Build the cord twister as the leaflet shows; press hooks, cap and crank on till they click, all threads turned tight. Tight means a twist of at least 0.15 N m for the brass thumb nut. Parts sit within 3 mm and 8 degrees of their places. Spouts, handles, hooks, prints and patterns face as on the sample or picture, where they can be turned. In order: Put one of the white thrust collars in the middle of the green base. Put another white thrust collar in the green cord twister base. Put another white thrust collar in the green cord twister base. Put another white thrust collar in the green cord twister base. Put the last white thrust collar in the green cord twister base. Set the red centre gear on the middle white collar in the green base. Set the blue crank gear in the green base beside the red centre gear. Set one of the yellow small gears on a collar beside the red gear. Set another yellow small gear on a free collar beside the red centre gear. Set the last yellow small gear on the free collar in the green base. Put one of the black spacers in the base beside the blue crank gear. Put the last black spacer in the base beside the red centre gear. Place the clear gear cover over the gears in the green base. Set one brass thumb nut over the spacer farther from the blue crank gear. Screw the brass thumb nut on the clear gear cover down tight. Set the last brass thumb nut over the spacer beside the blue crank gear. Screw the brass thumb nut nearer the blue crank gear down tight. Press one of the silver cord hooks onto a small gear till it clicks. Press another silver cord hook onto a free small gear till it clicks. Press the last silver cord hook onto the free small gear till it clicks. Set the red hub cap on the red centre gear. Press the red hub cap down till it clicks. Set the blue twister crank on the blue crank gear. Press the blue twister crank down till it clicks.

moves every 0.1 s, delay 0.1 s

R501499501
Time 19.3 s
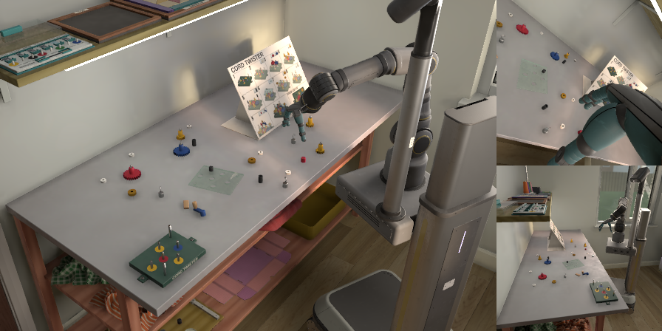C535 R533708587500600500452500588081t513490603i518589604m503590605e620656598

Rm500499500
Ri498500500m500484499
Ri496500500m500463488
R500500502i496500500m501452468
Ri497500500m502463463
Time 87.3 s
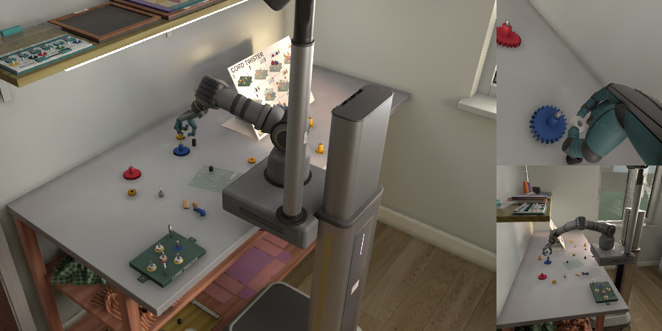C535 R440765668496599484405501531008t514524590i515552592m505536560e471681600

R498502431499480506500e498482469
R498503431500480506500e500483469
R498504430500481506500e501484468
R498504430501482506500e503484467
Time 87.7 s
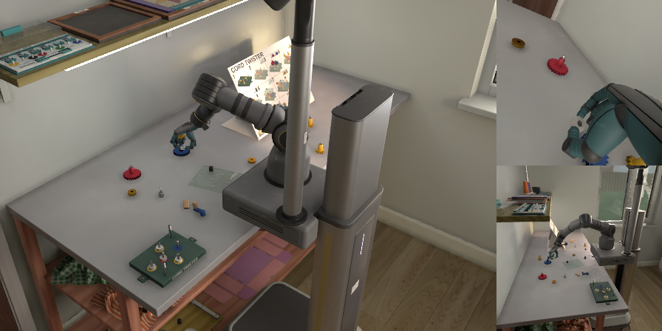C535 R439766645492598483401494508008t514524590i515552592m505536560e471675590

R497504431501483506500e504486466
R496503431502483505500e505487465
R496503431502483504500e507488464
R495501431503483503500
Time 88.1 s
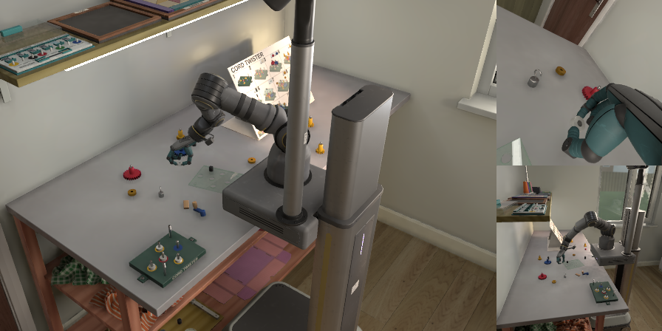C535 R438767621489598483402487488008t514524590i515552592m505536560e473671578

R494500431504483502500
R493498432504483501500
R492495432504483500500
R491492432505483499500e524483464
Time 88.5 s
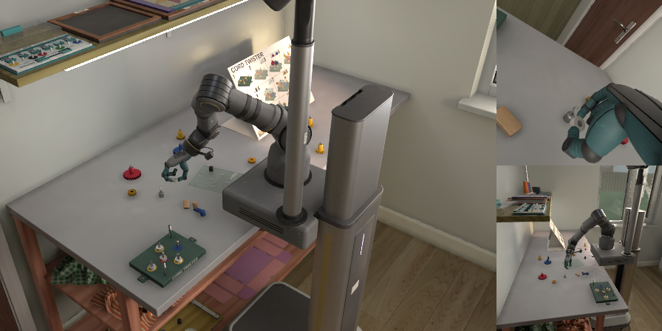C535 R436767598490598486406486469008t514524590i515552592m505536560e478665565

R490490432505482498500e527483465
R491488432505482498500
R493487432505481497500
R497488433505479497500
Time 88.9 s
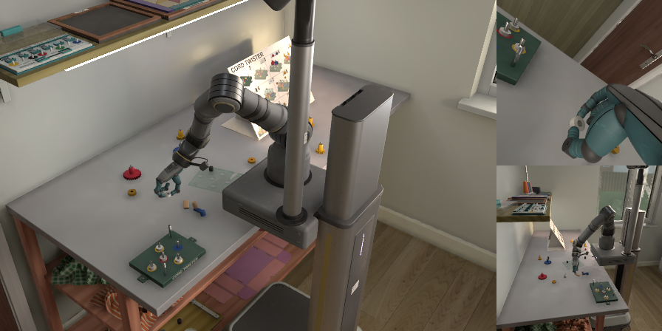C535 R433764575495599490414490449008t514524590i515552592m505536560e488659555

R502489434505478496500
R508493437505477497500e523492483
R515497441504477498500e520495484
R523502446503477500500e518497485
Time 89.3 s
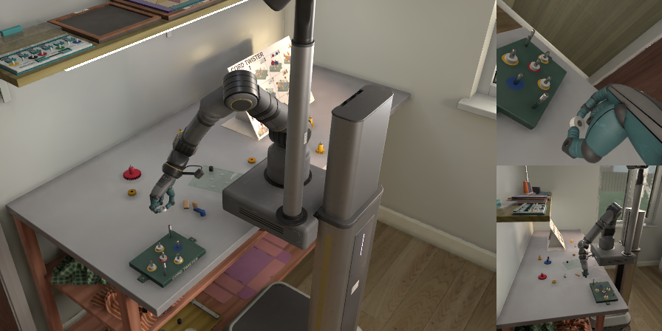C535 R435761550501600497432498426008t514524590i515552592m505536560e496656549

R529507450502477501500e515499486
R529513459501479501500
R524517470501484501500
R516516482501490501500
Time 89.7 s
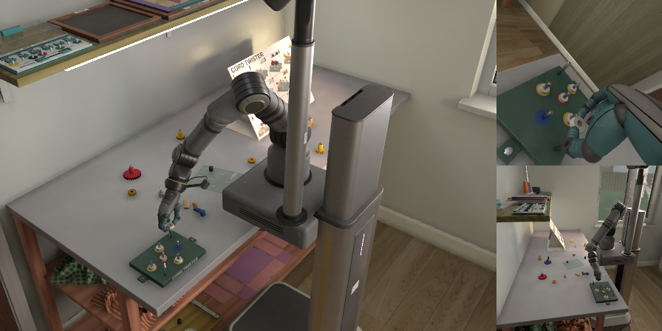C535 R445765535500600499452499412008t514524590i515552592m505536560e500656545

hold
R504503498500498500500
R501500501
hold
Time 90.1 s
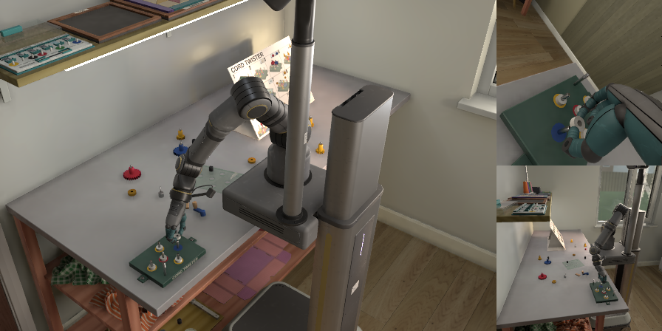C535 R447767533499600500456500410008t514524590i515552592m505536560e500657543

hold
hold
hold
R500500502
hold
hold
R500499502
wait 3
R500503501499500502500
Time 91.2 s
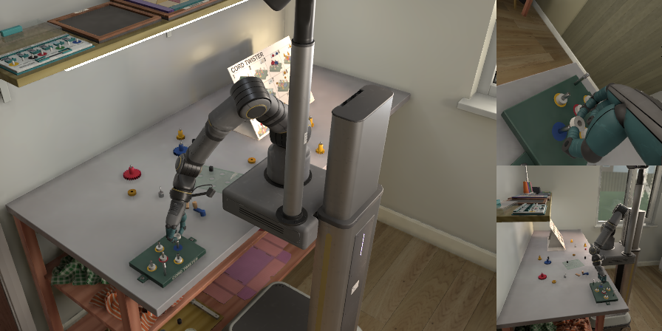C535 R447767534500600500456500410008t514524590i515552592m505536560e500658543

R499506501498500503500
R499509501498500503500
R499509500
R500513500499500502500
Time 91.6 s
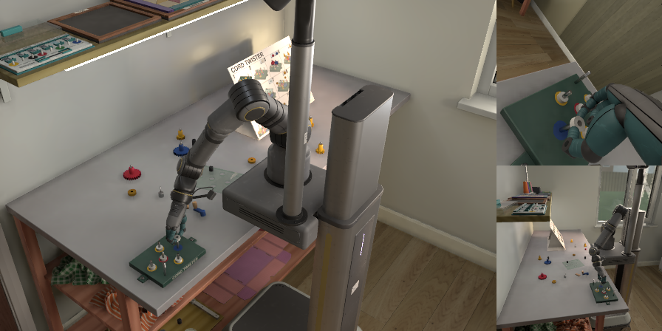C535 R446770533497600498456497410008t514524590i515552592m505536560e498660542

R500517500
R500519501
R501518501
R501512501
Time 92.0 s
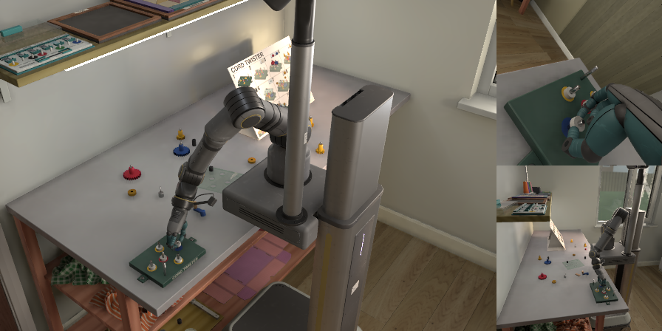C535 R446776533496600498456496410008t515524590i515552592m505536560e495664540

hold
hold
hold
R501503501501500499500
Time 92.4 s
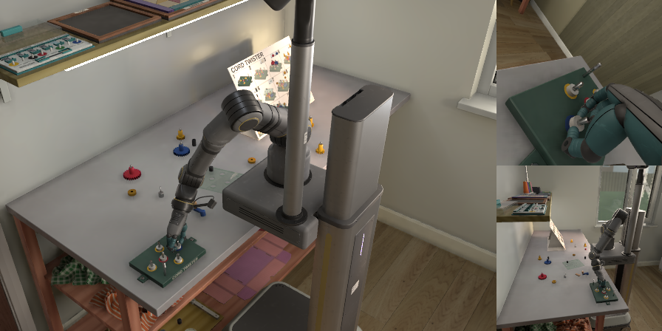C535 R446776533496600497456496410008t515524590i515552592m505537557e494665540

R501502501501500498500
R501502501501500497500
R500501501501500496500
R499500501501500496500
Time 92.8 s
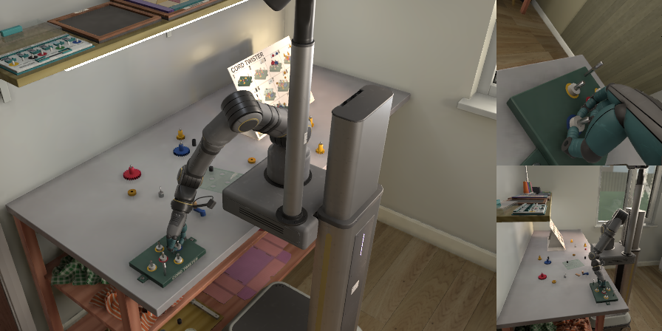C535 R446777533499600499456498410008t515524590i515552592m505537559e494665540

R499500501501500497500
R499499501501500498500
hold
hold
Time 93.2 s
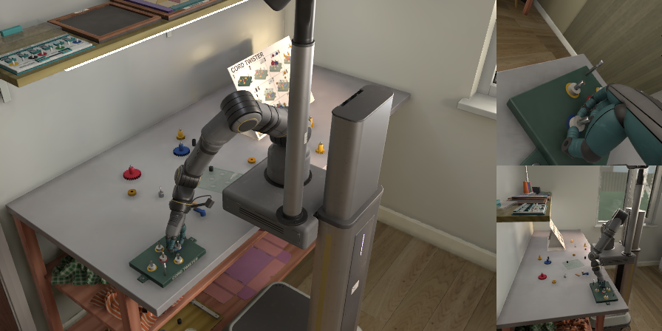C535 R446777533502600500456501410008t515524590i515552592m505536559e494665540

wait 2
Rt499500500i500499500
Rt500499500i500501500
Rt500498500i500502500
Rt500498500i500502500
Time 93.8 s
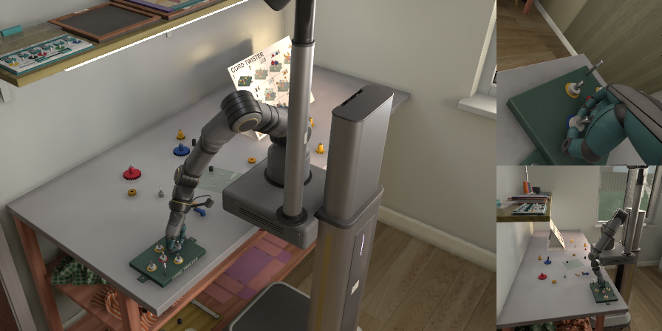C535 R446777533502600500456501410009t515523591i515552592m505536559e494665540

Rt500497500i500503500
Rt499494500i499507500
Rt499497500m500500501
Rm500500502
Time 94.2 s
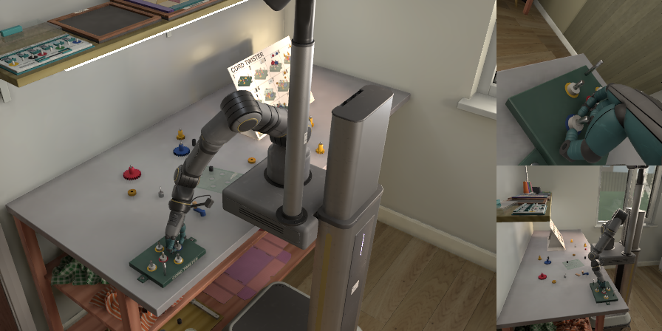C535 R446777533502600500456501410016t515518591i514557592m505536560e494665540

Rm500500502
R501499501m500500502
R501493501i500501500
R500485501500501500500
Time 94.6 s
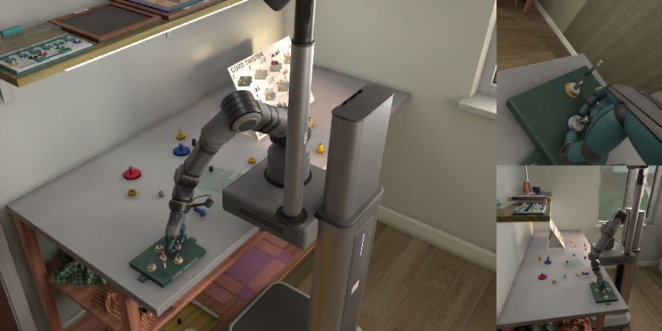C535 R446777533502600500456501410018t514518591i514560592m505536562e494665540

R498470503500504500500e516479509
R495460507500507500500e521472514
R484460519500512500500e516475517
R473469533500517501500e504485517
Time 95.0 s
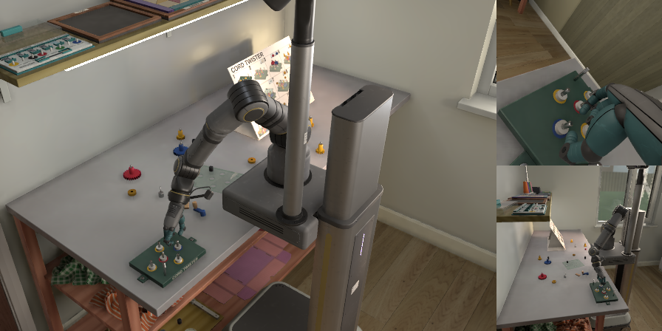C535 R444766535502600500450501413018t514518591i514561592m505536562e500657544

R465481544500520501500e492496513
R463489550500521501500e485503510
R468493555500522500500
R474495559500522500500
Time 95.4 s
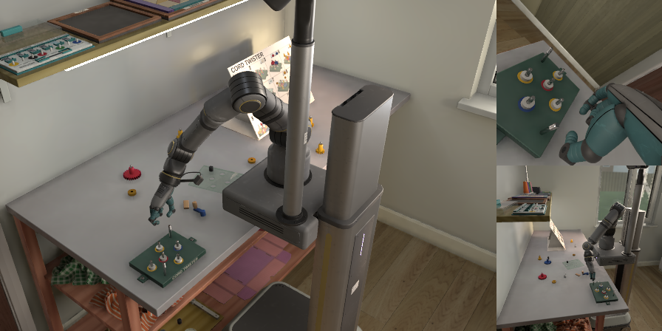C535 R433760550501600500431500428018t514518591i514561592m505536562e496656548

R484495562500522501500
R492495563500522501500
R500495563501521501500e492499514
R505495561501520500500e493499513
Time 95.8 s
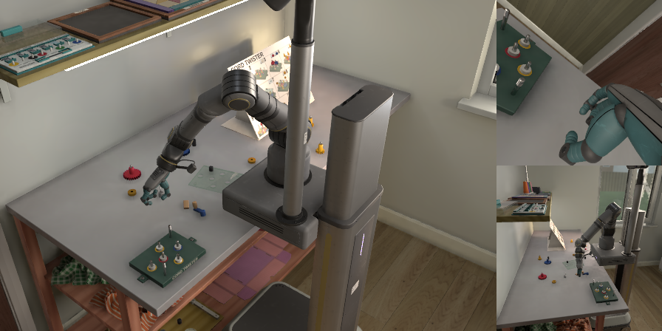C535 R428759571500600499415500447018t514518591i514561592m505536562e492656554

R507496551501516500500e495499510
R506497539500512500500
R504498522500507500500
hold
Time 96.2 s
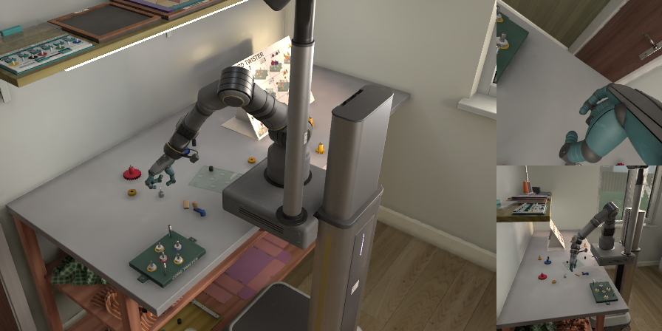C535 R430758586500600500407500462018t514518591i514561592m505536562e490656557

R500499503
hold
hold
hold
B498498505
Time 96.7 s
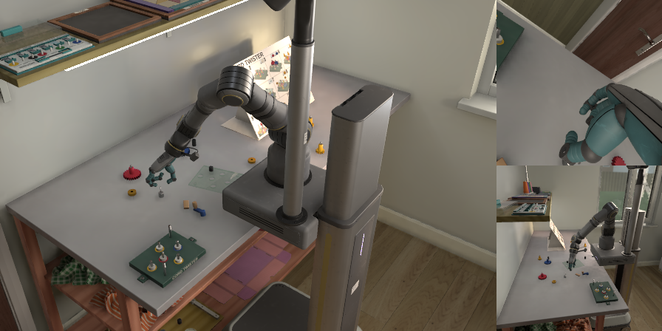C535 R430758586500600500407500463018t514518591i514561592m505536562e490656557

B493492518
B486483537
R503499501500500501500 B479476553
B476471563
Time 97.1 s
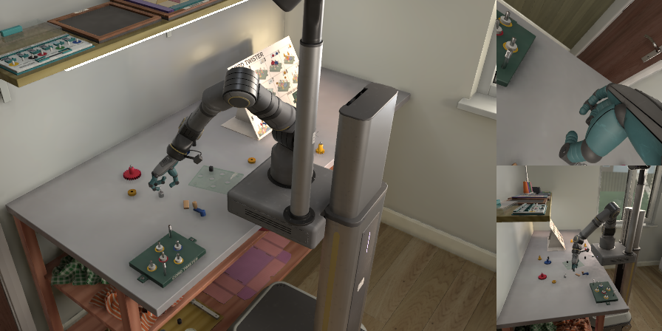C535 R436758578500600500411500454018t514518591i514561592m505536562e499656554

B476471564
B478473558
B483480544
B490489525
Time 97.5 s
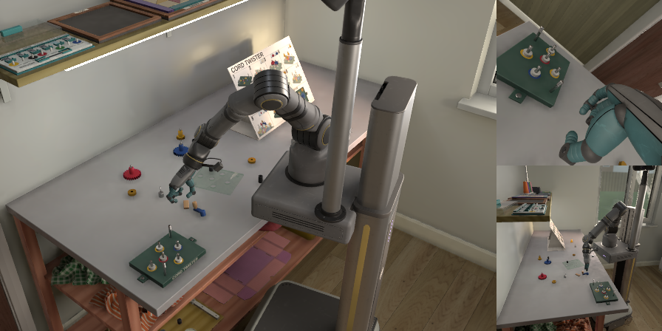C535 R451758564500600500419500441018t514518591i514561592m505536562e516656551

R498500501
hold
hold
hold
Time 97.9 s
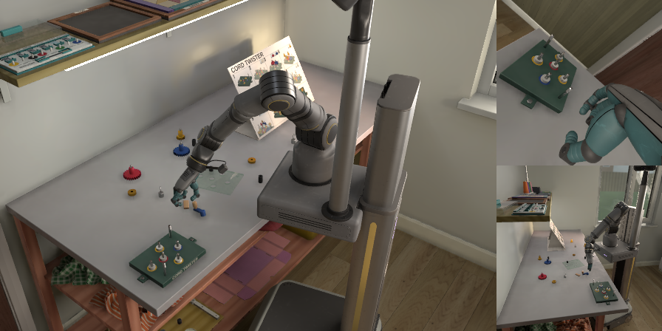C535 R451758563500600500420500440018t514518591i514561592m505536562e517656551

hold
Rt500500501i500501502m500500501
Rt500495507i500507508m499501511
Rt501484513i501518513m499511529
Rt501476512i504524510m499536540
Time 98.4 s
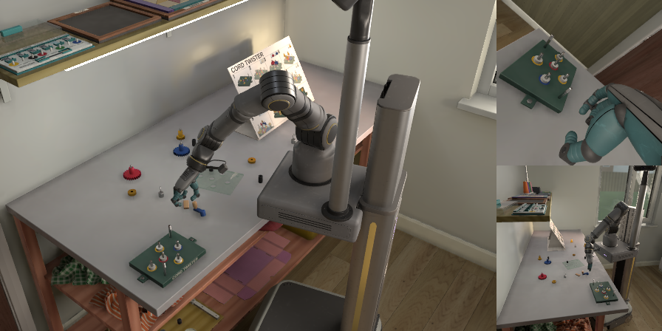C535 R451758563500600500420500440023t514515595i514566597m505536568e517656551

Rt501476506i505517505m501546531
Rt498485500i504510500m501543515
Ri503504499m501525502
hold
